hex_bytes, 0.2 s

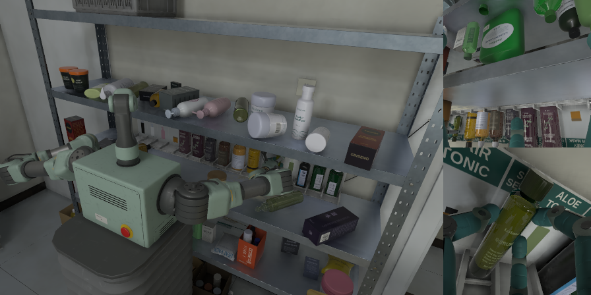R 346 678 1261, 59 1 81, 81 1 -59, 35, tips 0 -29 147, 20 14 145, -19 14 145. L -472 741 1154, 43 85 30, -85 27 46, 142, tips 0 82 147, 71 -41 147, -71 -41 147. Base. Camera 1766, 2 44 90, 100 -5 0

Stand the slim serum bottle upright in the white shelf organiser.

7FB7F2846800800800DA3800800800800800800800800800801804800800800800000800800800800800800800800800800800800
